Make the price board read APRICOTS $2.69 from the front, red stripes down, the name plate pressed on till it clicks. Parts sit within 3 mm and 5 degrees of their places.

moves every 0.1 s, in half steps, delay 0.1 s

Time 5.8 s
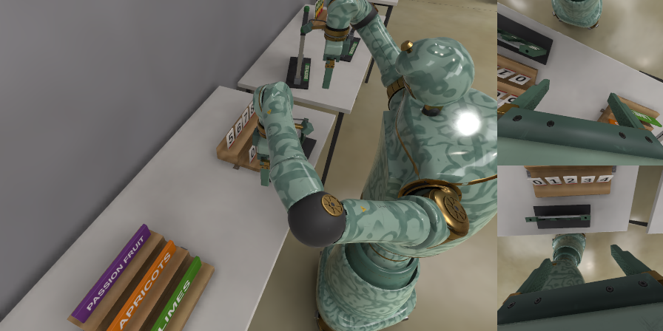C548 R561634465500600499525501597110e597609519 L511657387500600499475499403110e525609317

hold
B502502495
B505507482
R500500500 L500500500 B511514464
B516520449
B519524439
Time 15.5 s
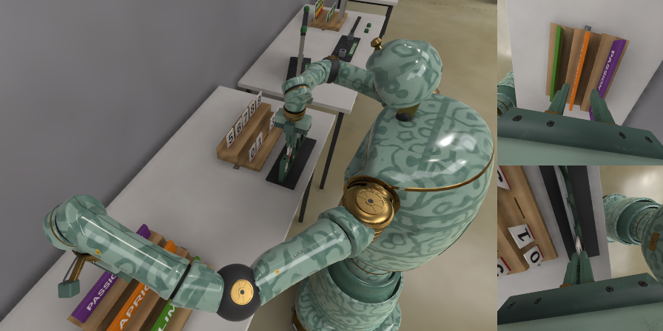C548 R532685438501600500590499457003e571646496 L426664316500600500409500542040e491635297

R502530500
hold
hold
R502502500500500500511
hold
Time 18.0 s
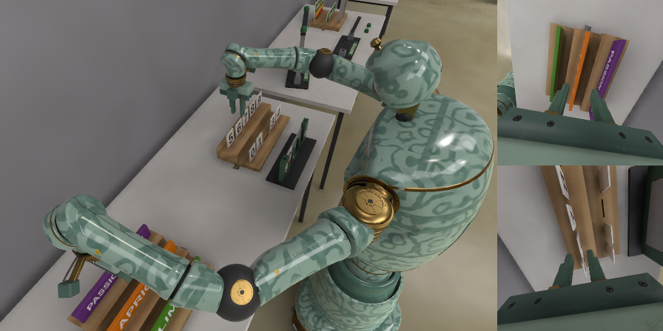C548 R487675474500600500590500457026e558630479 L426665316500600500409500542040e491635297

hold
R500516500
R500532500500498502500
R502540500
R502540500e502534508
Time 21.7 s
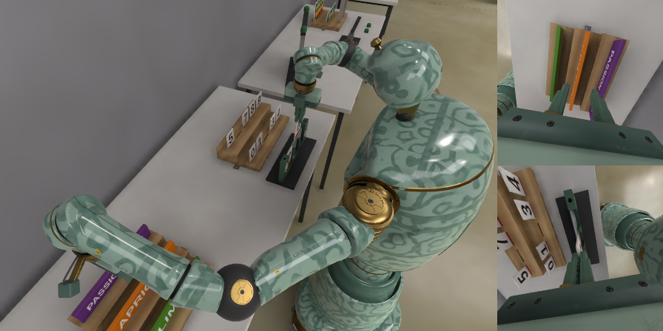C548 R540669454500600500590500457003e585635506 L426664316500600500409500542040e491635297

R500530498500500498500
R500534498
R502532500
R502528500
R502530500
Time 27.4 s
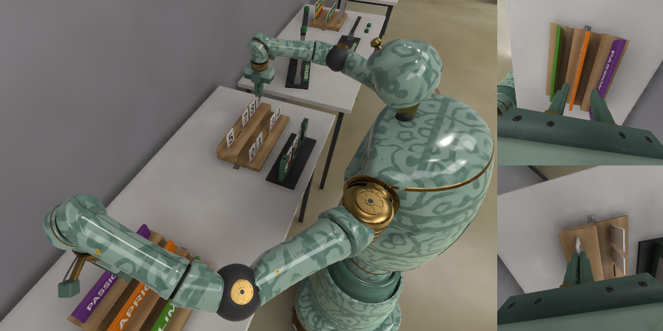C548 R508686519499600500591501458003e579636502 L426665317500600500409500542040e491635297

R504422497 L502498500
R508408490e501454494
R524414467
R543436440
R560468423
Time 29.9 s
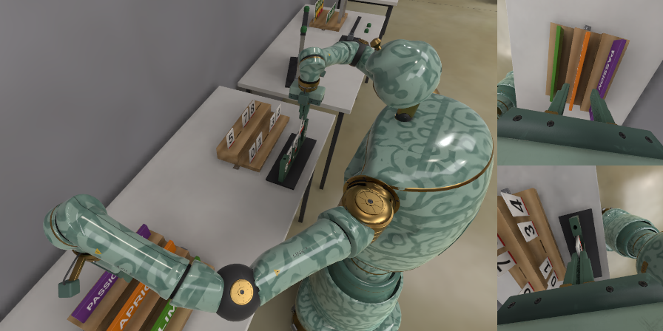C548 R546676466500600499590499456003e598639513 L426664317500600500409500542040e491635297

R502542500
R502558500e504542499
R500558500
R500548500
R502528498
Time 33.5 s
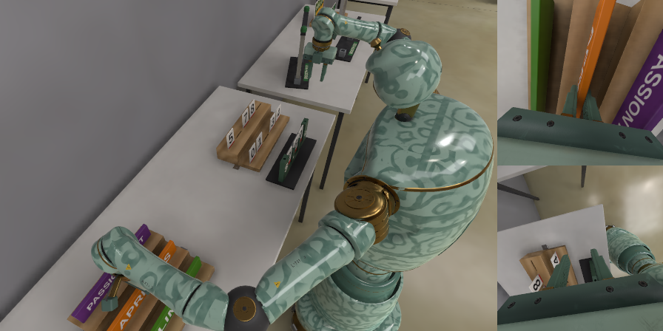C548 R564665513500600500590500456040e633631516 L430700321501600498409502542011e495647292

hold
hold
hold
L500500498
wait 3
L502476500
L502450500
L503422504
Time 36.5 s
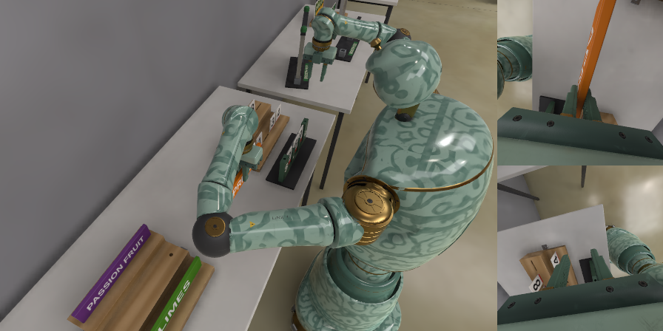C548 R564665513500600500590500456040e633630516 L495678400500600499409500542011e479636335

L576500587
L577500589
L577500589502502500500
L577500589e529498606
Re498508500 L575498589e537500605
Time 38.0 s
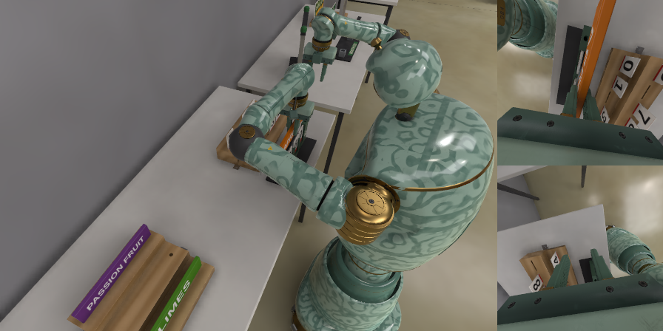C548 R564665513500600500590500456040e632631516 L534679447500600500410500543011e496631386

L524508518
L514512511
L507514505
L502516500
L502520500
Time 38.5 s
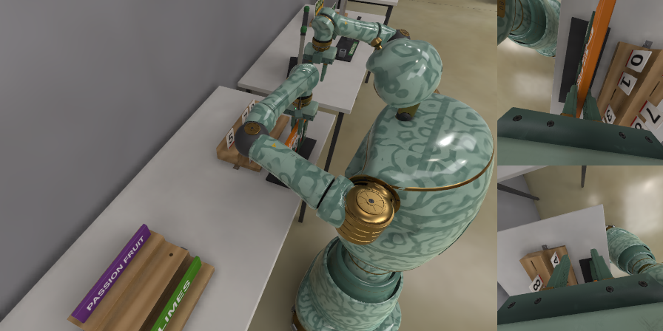C548 R564665513500600500590500456040e633631516 L539681451500600500410500543011e499633390

L502520500
L502512500
hold
hold
L500506498
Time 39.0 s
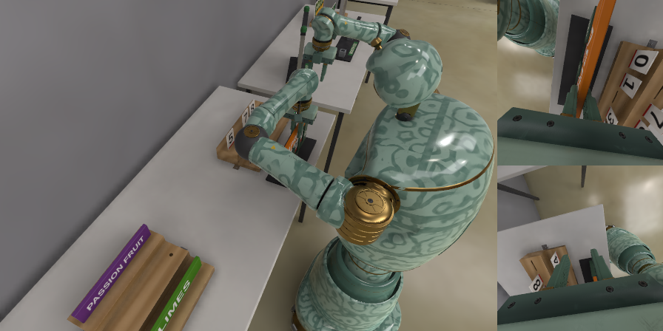C548 R564665513500600500590500456040e633631516 L539685451500600500410500543011e499635390

L500510498
L500516500
R500500500 L500520500
hold
hold
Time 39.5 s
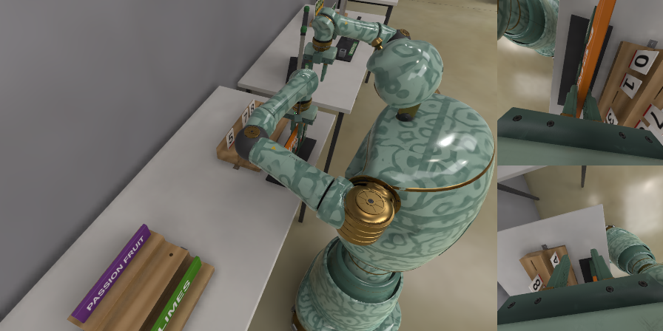C548 R564665513500600500590500456040e633631516 L539685450500600500410500543011e499636391

L500512500
L500506500
L500500500
L500494500
L500492500
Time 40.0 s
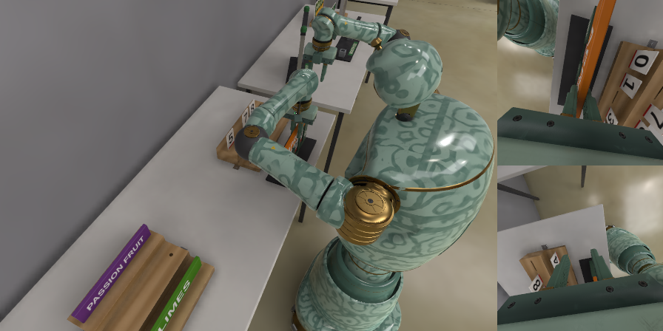C548 R564665513500600500590500456040e633632516 L539685451500600500410500543011e499635390

hold
hold
L500492500500500500529
hold
hold
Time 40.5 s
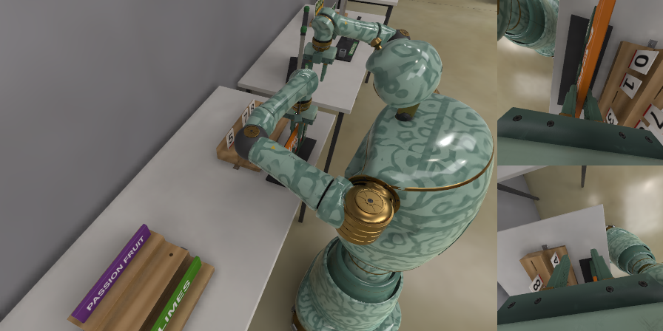C548 R564665513500600500590500456040e633631516 L538684451500600500410500543040e499635390

hold
L502498498
L502478498
L502452498e502472498
L499426494
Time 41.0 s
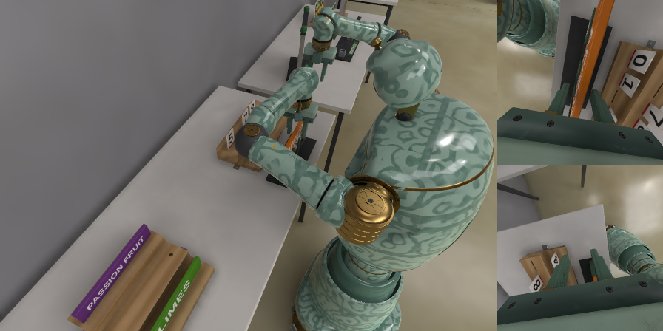C548 R564665513500600500590500456040e633632516 L539683451500600500410500543040e499633390

L495412485
L481426457
L470452431
L468472429
L475484444e470494451
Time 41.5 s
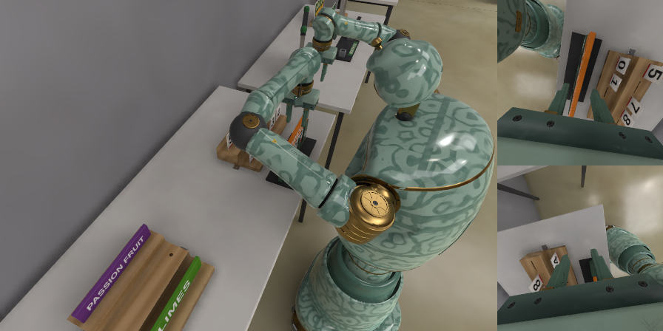C548 R564665513500600500590500456040e633632516 L534664440500600500410500543040e494619379

L486494470
L496500489
hold
hold
hold
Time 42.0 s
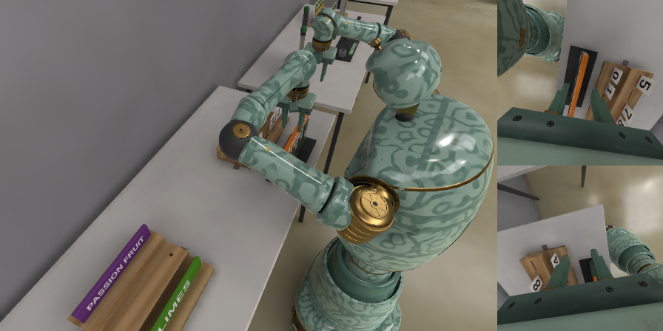C548 R564665513500600500590500456040e633632516 L531662435500600500410500543040e492619375

hold
hold
hold
hold
hold
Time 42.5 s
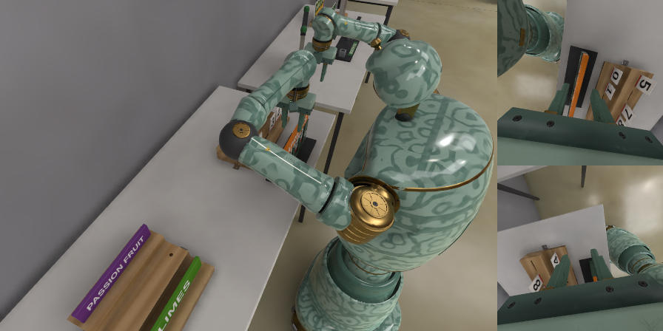C548 R564665513500600500590500456040e633632516 L531662435500600500410500543040e492619376

done
